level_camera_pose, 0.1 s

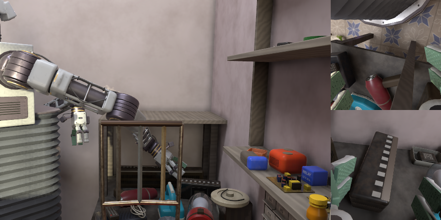R 92 471 1377, 79 59 -13, -17 1 -98, 94. L -394 335 1340, 13 95 -28, -46 31 83, 112. Camera 1016, 0 12 99, 100 -2 0
R523618594579559487483501402094 L401584585513595472454531583112

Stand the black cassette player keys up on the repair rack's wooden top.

R525624597579560486483500402094 L402584585
